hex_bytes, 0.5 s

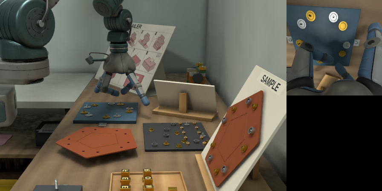R -78 317 1154, 1 100 0, 69 -1 73, 13, tips 0 -16 127, 120 0 141, 0 16 127, -120 0 142. Base. Camera 358, 0 26 97, 100 0 0

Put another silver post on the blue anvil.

3A04EB7A581181D3E5EB280080080080F8007F88008008007E68007F1800800800
